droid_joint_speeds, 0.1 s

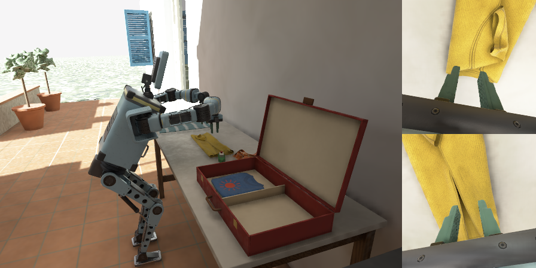R joints 129 14 -95 76 97 -89 -29, 576 -50 918, 1 -1 -100, 100 0 1, 31. L joints 130 32 -96 86 98 -90 -37, 576 173 928, 1 0 -100, -100 0 -1, 31. Torso joints 353. Base. Camera -64 -1702 1480, 29 90 -31, 95 -32 -3

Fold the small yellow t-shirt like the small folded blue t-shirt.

[-0.19, -0.05, -0.06, 0.07, -0.15, 0.15, 0.12, 0.72, -0.21, -0.09, -0.05, 0.09, -0.16, 0.18, 0.18, 0.72, 0.000, 0.000, 0.000, 0.00]
